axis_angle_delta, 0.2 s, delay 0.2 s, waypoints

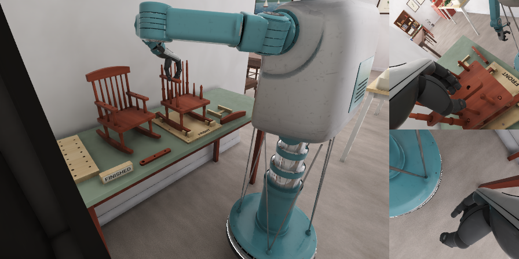R 36 -299 458, -66 -6 -75, 74 7 -67, 24, tips 15 19 124, 16 74 126, 6 43 74. L 514 229 999, 2 -2 -100, -2 100 -2, 18, tips 15 -28 124, 23 -61 125, 7 -61 125. Base. Camera -255 811 1260, 64 -60 -49, -68 -73 0

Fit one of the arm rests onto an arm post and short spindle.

right position: 0.0 0.0 0.0; gripper: 2.5; thumb: 0.0 0.0 0.1; index: 0.0 0.0 0.0; middle: 0.0 0.0 0.1
left position: 0.0 0.0 -4.3; rotation: 0.18 -0.98 0.02 0.6; gripper: 0.4; thumb: 0.2 -2.3 -0.7; index: -0.1 1.0 -0.3; middle: -0.1 1.1 -0.5
base: 0.0 0.0 0.0
